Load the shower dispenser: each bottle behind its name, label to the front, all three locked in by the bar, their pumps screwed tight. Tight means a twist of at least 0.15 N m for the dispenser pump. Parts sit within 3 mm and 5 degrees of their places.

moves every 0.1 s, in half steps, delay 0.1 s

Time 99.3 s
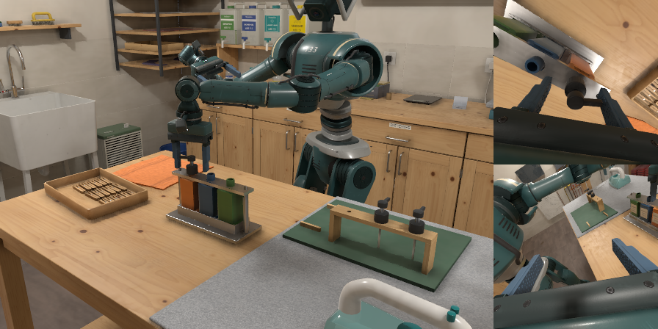C520 R481564642565531431424521438110e477589733 L461607542499600501403499523074e536558550

L500500500501392499500
L501502501501394499476
L501502501500404500500
L500500500500420500500
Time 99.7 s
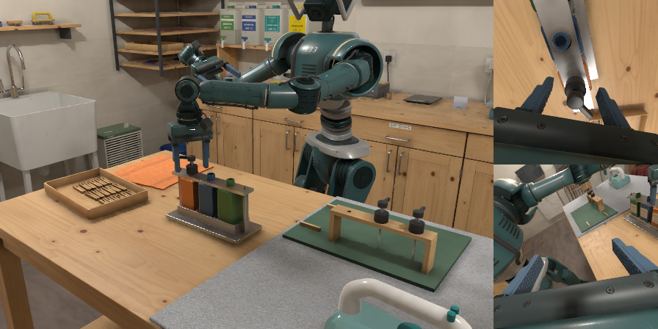C520 R481564642565531431424521438110e477589733 L462607542499600501414500449064e536559550

L500498500500452500500
L500500500500482500500
hold
L500500500500500500472
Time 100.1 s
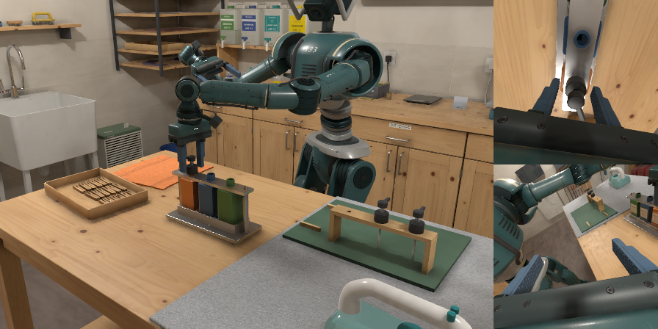C520 R481564642565531431424521438110e477589733 L462607542499600501432500426050e536560550

hold
hold
hold
hold
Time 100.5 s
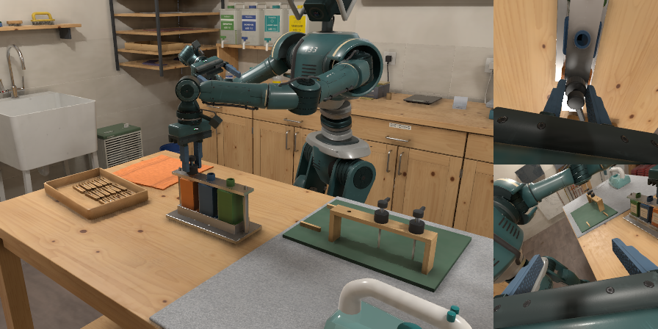C520 R481564642565531431424521438110e477589733 L462607542499600501432500426031e536560550

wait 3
L500500500500532500500
L500500500500566500500
L500500500500590500500
L500500500500600500500
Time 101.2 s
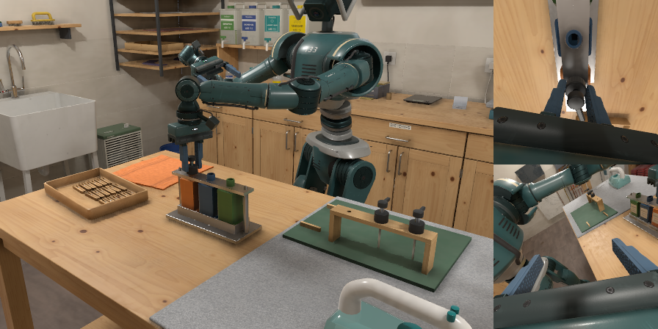C520 R481564642565531431424521438110e477589733 L462607542499600501418500443031e536559550

L500500500500606500500
L500500500500608500500
L500500500500608500500
L500500500500606500500
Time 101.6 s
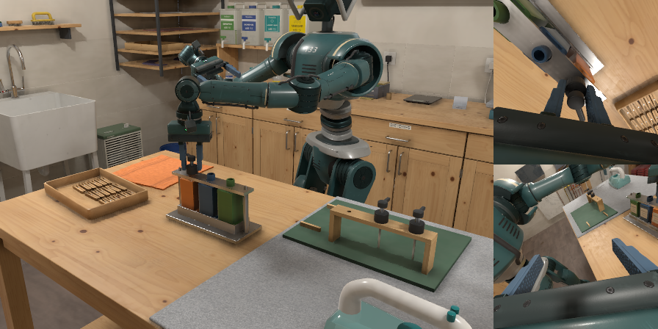C520 R481564642565531431424521438110e477589733 L462607542499600501401499515031e536559550

L500500500499606501500
L500500500499606501500
L500500500500608500500
L499500499500608500500
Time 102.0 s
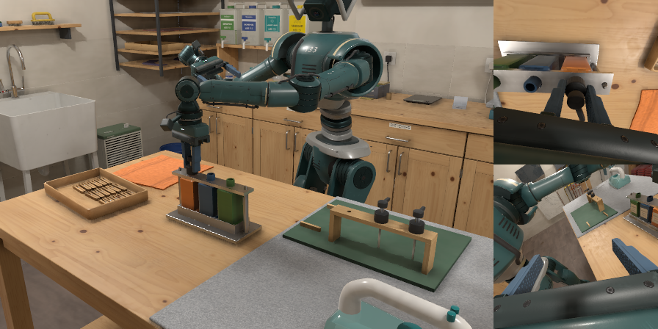C520 R481564642565531431424521438110e477589733 L462607542499600501439499580031e536558549

L500500500499606501500
L500500500499606501500
L500500500500608500500
L499500499500608500500
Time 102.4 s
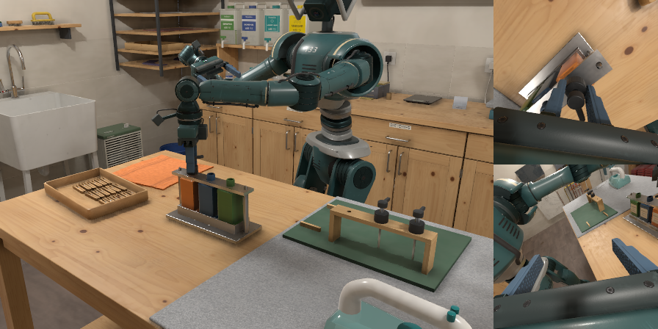C520 R481564642565531431424521438110e477589733 L462607542499600501512499599031e536557549

L500500500501606501500
L500500500500606503500
L500500500499608501500
L499500499500608500500
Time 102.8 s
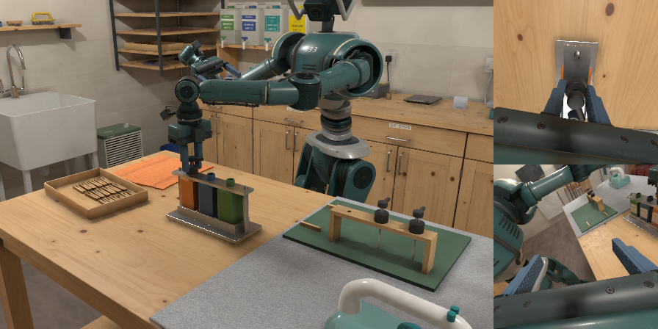C520 R481564642565531431424521438110e477589733 L462607542499600501578500562031e536557549

L499500499500606500500
L500500500499606501500
L500500500500608503500
L499500499501608501500
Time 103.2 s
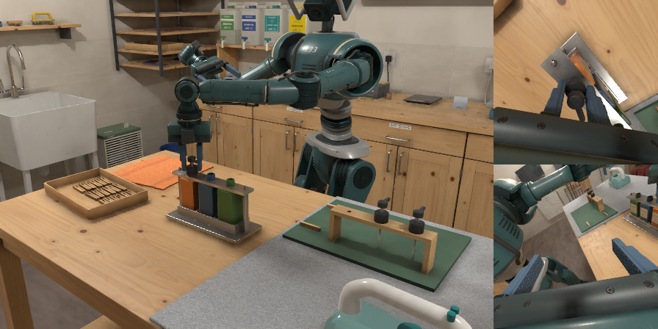C520 R481564642565531431424521438110e477589733 L462607542500600501599500489031e536556549

L497500500500606500500
L499500501499604501500
L499500501500596503500
L500500500501582501500
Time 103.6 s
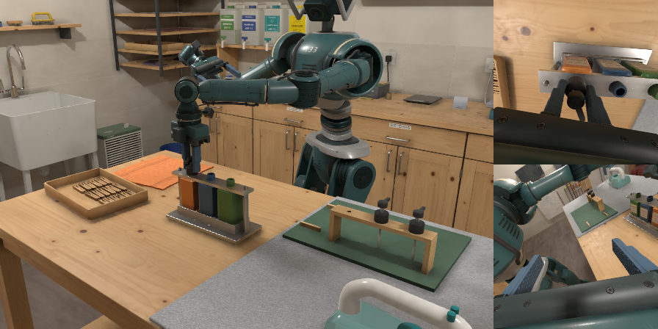C520 R481564642565531431424521438110e477589733 L462608542500600501564501423031e536556549

L499500501501550501500
hold
hold
hold
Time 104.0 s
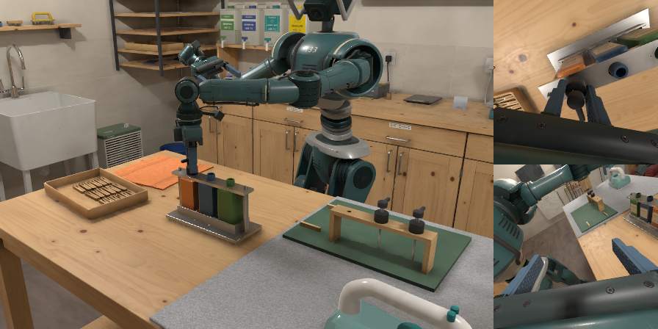C520 R481564642565531431424521438110e477589733 L462608542500600501530501405031e536555549

hold
L499500501501500501540
L499500501501500501540
L500500500501500501540
L501500499500500500533
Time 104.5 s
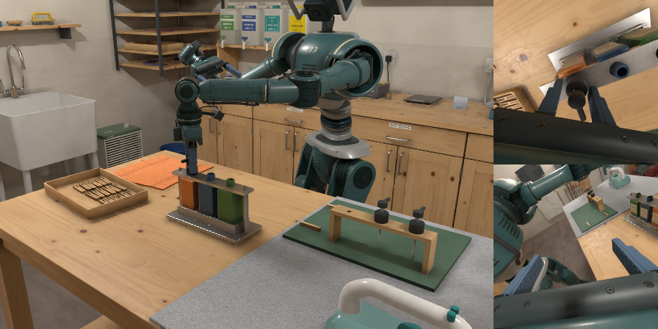C520 R481564642565531431424521438110e477589733 L461607542499600501530501405045e536555549

hold
hold
hold
hold
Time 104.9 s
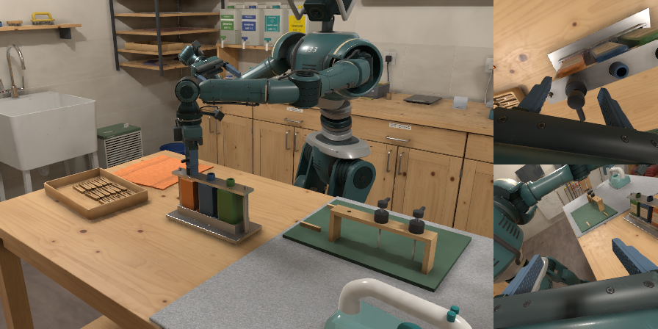C520 R481564642565531431424521438110e477589733 L462607542499600501530501405074e536555549

L500500500500494500500
L500500500500466500500
L500500500500434500500
L500500500500410500500
L500500500500398500500
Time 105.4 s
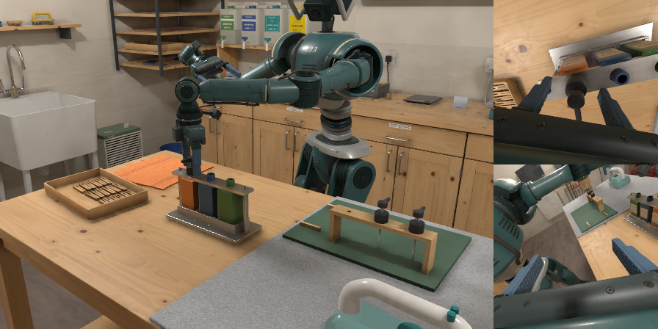C520 R481564642565531431424521438110e477589733 L462607542499600501552501414074e536555549

L500498500500392500500
L500498500501390501500
L500500500501390501500
L500500500501390499500
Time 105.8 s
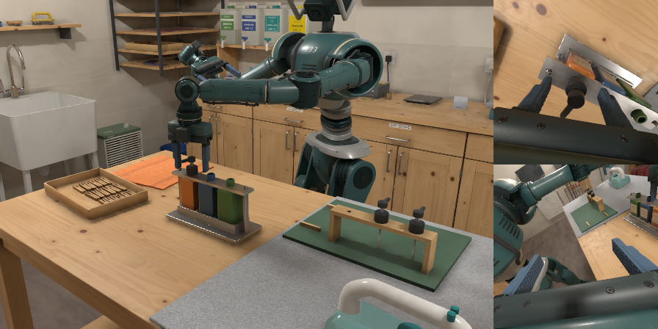C520 R481564642565531431424521438110e477589733 L462607542499600501597501474074e536556549

L500498500501390499500
L500498500500390500500
L501500499500388500500
L500500500500388500500
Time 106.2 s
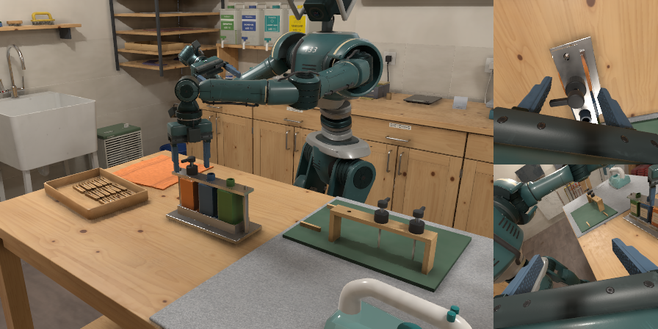C520 R481564642565531431424521438110e477589733 L462607542499600501586500551074e536556549

L499500499500390500500
L499500501500390500500
L500500500500390500500
L500500500500392500476
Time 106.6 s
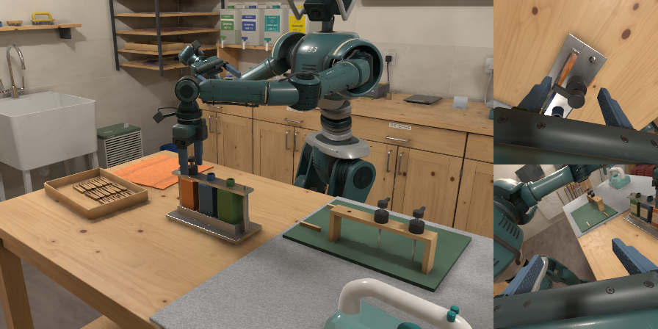C520 R481564642565531431424521438110e477589733 L461607542499600501523499597074e536557549

L500500500500400500500
L500500500500416500500
L500500500500450500500
hold
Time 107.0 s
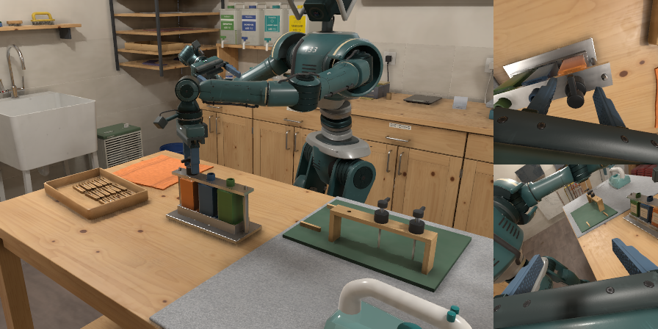C520 R481564642565531431424521438110e477589733 L461607542499600501453499588054e536558550

hold
L500500500500500500472
hold
hold
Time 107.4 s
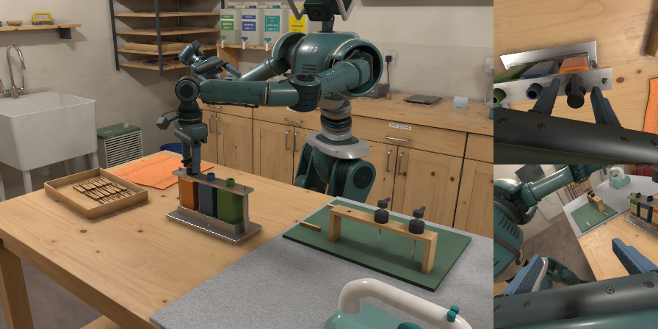C520 R481564642565531431424521438110e477589733 L461607542499600501446499584046e536558550

hold
hold
hold
L500500500500506500500
L500500500500534500500
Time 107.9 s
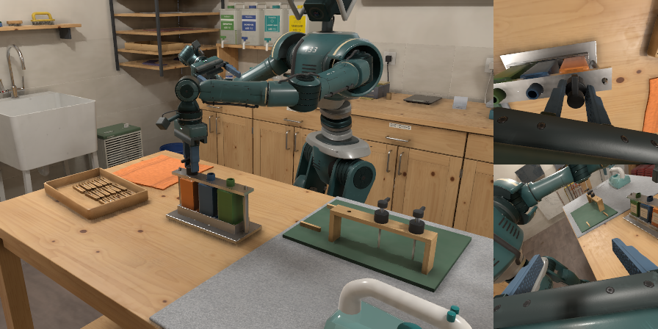C520 R481564642565531431424521438110e477589733 L462607542499600501446499584031e536558550

L500500500500568500500
L500500500500594500500
L500500500500606500500
L500500500500612500500
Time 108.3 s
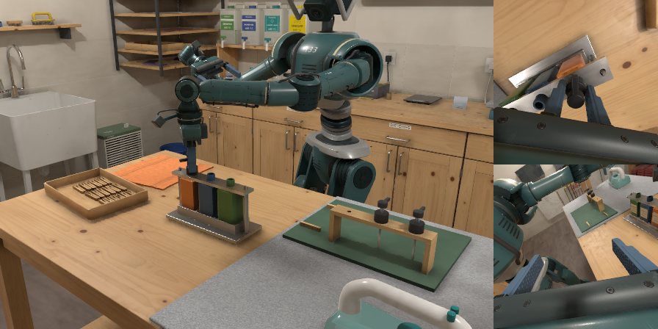C520 R481564642565531431424521438110e477589733 L461607542499600501486499599031e536557549

L500500500500614500500
L500500500500614500500
L500500500500614500500
L500500500499614501500
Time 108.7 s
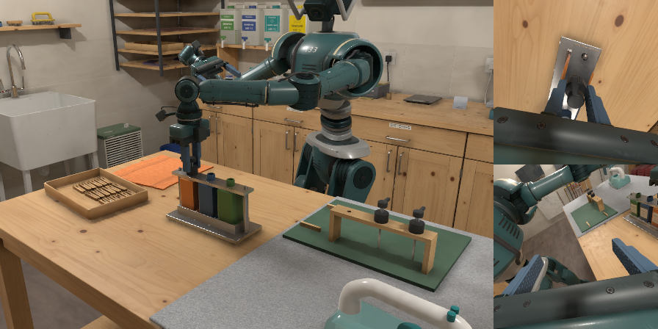C520 R481564642565531431424521438110e477589733 L462607542499600501563499578031e536557549

L500500500499614501500
L499500499499612501500
L499500499500612500500
L499500499499614501500
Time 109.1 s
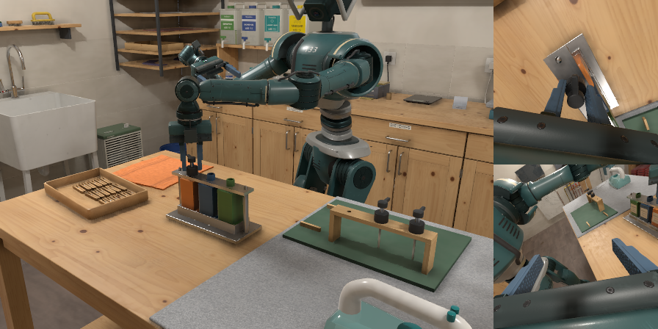C520 R481564642565531431424521438110e477589733 L462607542499600501600500507031e536556549

L499500499499612501500
L499500499499594501500
L500500500500572500500
L500500500501550501500
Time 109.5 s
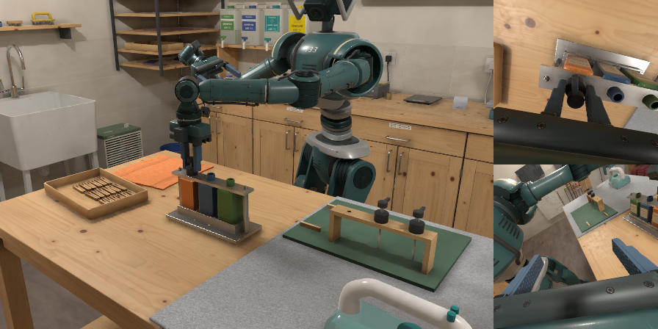C520 R481564642565531431424521438110e477589733 L462607542500600501577501436031e536556549

L500500500501534501500
L500500500500520500500
hold
hold
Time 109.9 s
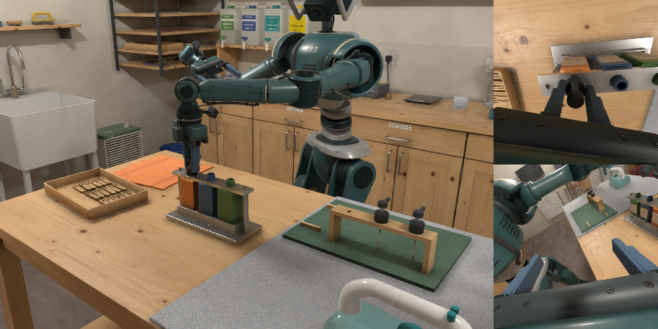C520 R481564642565531431424521438110e477589733 L462607542500600501558501419031e536555549

L499500499499504501515
hold
hold
hold
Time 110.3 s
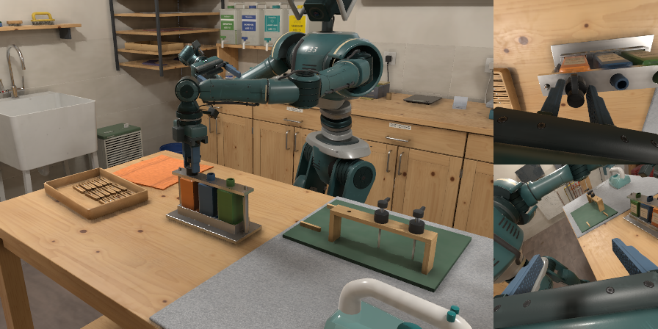C520 R481564642565531431424521438110e477589733 L461607542499600501557501418040e536555549

hold
hold
L500488500
L501474501
L504456499500494500500
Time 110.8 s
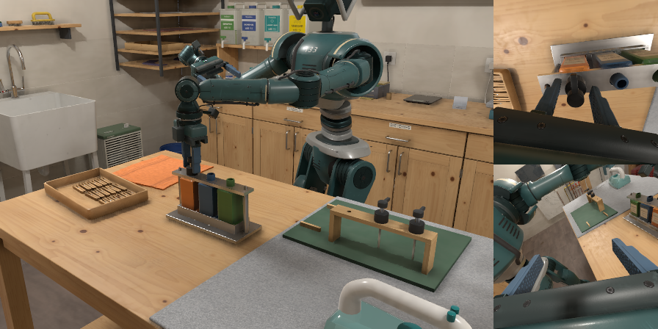C520 R481564642565531431424521438110e477589733 L462607542499600501556501417046e536555549

L513442493500486500500
L529440484501472499500
L547446475501454499505
L569460465500432500500
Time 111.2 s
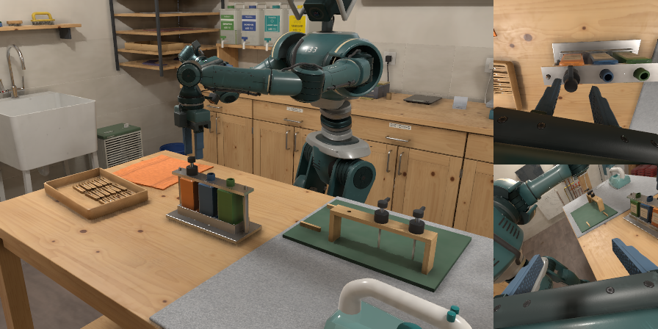C520 R481564642565531431424521438110e477589733 L464596540499600501565501424046e539550547

L582472459500418500500
L591484453501410499500
L591490453501408499500
L593494453500406500500
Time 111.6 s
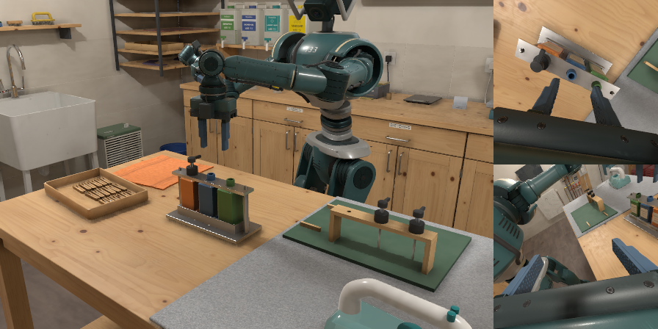C520 R481564642565531431425521438110e477589733 L481589532499600501595501469051e554549538

L593496453500406500500
L593498453501406499500
L592500455501406499500
L593502453501406499500
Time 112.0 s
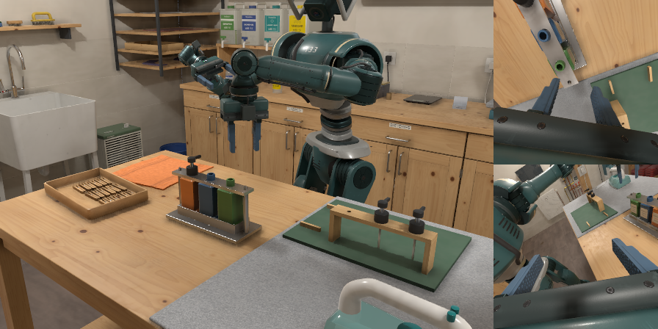C520 R481564642565531431424521438110e477589733 L500588522499600501593501536051e573550533

L593504453501406499500
L592506452500406497500
L592508455499406499500
L593512453500406500500
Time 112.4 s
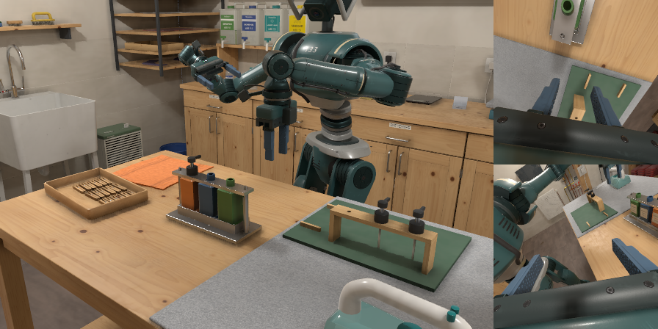C520 R481564642565531431424521438110e477589733 L520589512499600501549499587051e590551532

L593514453500406500500
L592518452501406499500
L591518453501408499500e560502517
L593520453499408499500e559502519
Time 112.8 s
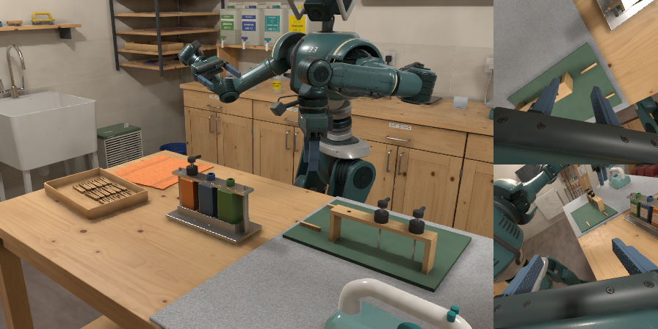C520 R481564642565531431424521438110e477589733 L539592503499600501483499598051e605550535

L593522453499406499500e556500519
L593526453500406500500e549496520
L589528455500410500500e542496518
L582528459499418499500e533500515
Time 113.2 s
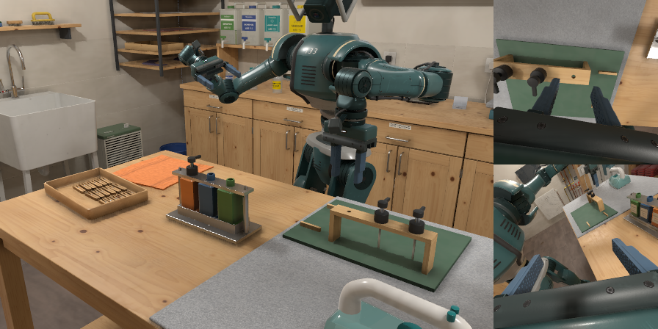C520 R481564642565531431424521438110e477590732 L559597493499600501424498565051e617550539

L569522465499430499500
L549516476500450500500
L532512484500468500500
L514506492499484499500
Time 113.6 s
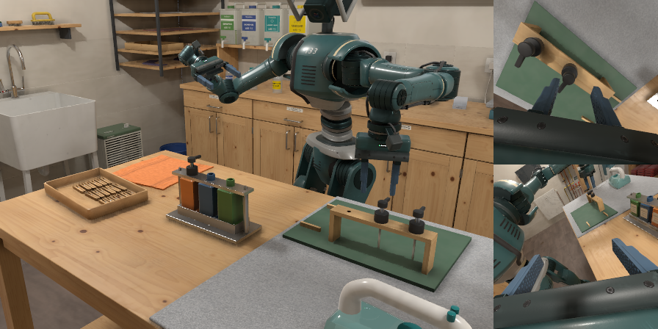C520 R481564642565531431424521438110e477590732 L574602486499600501402498520051e622550542

hold
L500500500
hold
hold
L500510500
